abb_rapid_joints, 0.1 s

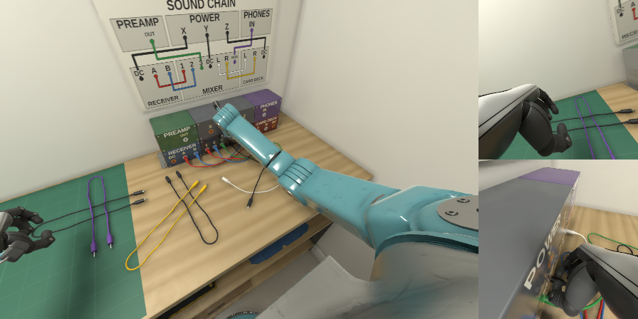R joints 54 16 -24 69 2 -91 123, 674 -309 33, 53 23 -81, -11 -93 -34, 2, tips 15 35 105, 18 58 108, 7 45 63. L joints 30 54 -31 130 17 -69 78, 525 242 119, 38 -28 -88, -90 -32 -29, 12, tips 17 -28 107, 17 -66 108, 6 -44 74. Torso joints 275. Base. Head -31 45. Camera 151 -43 512, 61 -36 -71, -52 -86 0
T_ROB_R: MoveAbsJ [54.1,16.2,-24.1,68.5,1.8,-90.6,123.4], vmax, fine, tool0;
T_ROB_R: g_MoveTo 1.9;
T_ROB_R: Set_thumb [15.5,34.6,105.4];
T_ROB_R: Set_index [18.3,58.1,108.2];
T_ROB_R: Set_middle [6.7,44.9,62.6];
T_ROB_L: MoveAbsJ [30.5,53.7,-31.2,130.0,16.5,-68.6,77.9], vmax, fine, tool0;
T_ROB_L: g_MoveTo 11.8;
T_ROB_L: Set_thumb [17.5,-28.1,106.7];
T_ROB_L: Set_index [17.5,-66.2,107.8];
T_ROB_L: Set_middle [6.0,-43.6,73.8];
Set_torso [274.8];
Set_base [0.0,0.0,0.0];
Set_head [-31.0,45.0];

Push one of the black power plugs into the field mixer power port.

T_ROB_R: MoveAbsJ [55.5,16.5,-23.4,70.9,2.2,-94.4,122.1], vmax, fine, tool0;
T_ROB_R: g_MoveTo 10.9;
T_ROB_R: Set_thumb [16.0,28.0,105.9];
T_ROB_R: Set_index [17.0,65.0,106.9];
T_ROB_R: Set_middle [6.7,43.9,67.6];
T_ROB_L: MoveAbsJ [30.5,53.7,-31.2,130.0,16.5,-68.6,77.8], vmax, fine, tool0;
T_ROB_L: g_MoveTo 11.7;
T_ROB_L: Set_thumb [16.7,-28.0,106.7];
T_ROB_L: Set_index [17.1,-66.4,107.6];
T_ROB_L: Set_middle [5.7,-43.9,73.8];
Set_base [0.2,0.0,0.0];
Set_head [-30.9,45.0];
